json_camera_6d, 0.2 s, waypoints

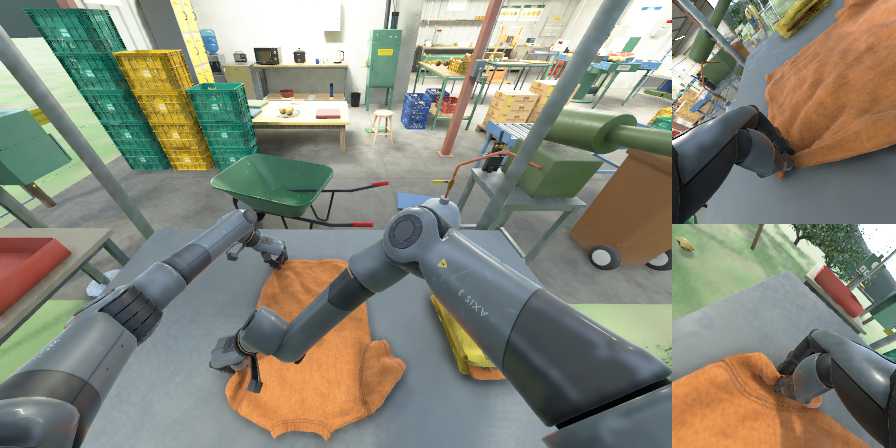R -251 366 571, 0 74 68, -100 0 0, 0, tips 15 38 124, 24 52 125, 6 53 126, -13 47 121. L -212 149 811, 0 74 67, -98 12 -13, 0, tips 16 -37 125, 24 -51 125, 6 -51 126, -13 -48 121. Base. Head 0 42. Camera 671, 0 -74 -67
{"right": {"position": [-0.251, 0.366, 0.571], "rotation": [-0.001, 0.676, -0.737, -1.000, -0.004, -0.002], "gripper": 0.000, "thumb": [0.015, 0.038, 0.124], "index": [0.024, 0.052, 0.125], "middle": [0.006, 0.053, 0.126], "ring": [-0.013, 0.047, 0.121]}, "left": {"position": [-0.212, 0.149, 0.811], "rotation": [0.174, 0.660, -0.730, -0.985, 0.116, -0.130], "gripper": 0.000, "thumb": [0.016, -0.037, 0.125], "index": [0.024, -0.051, 0.125], "middle": [0.006, -0.051, 0.126], "ring": [-0.013, -0.048, 0.121]}, "base": [0.000, 0.000, 0.000], "head": [-0.001, 0.733]}

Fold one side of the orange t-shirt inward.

{"right": {"position": [-0.251, 0.365, 0.571], "rotation": [-0.002, 0.675, -0.738, -1.000, -0.004, -0.001], "gripper": 0.000, "thumb": [0.023, 0.078, 0.101], "index": [0.022, 0.026, 0.112], "middle": [0.006, 0.037, 0.117], "ring": [-0.013, 0.048, 0.121]}, "left": {"position": [-0.213, 0.150, 0.812], "rotation": [0.174, 0.658, -0.733, -0.985, 0.115, -0.132], "gripper": 0.000, "thumb": [0.024, -0.081, 0.100], "index": [0.022, -0.026, 0.112], "middle": [0.006, -0.036, 0.118], "ring": [-0.013, -0.048, 0.121]}, "base": [0.000, 0.000, 0.000], "head": [-0.001, 0.733]}
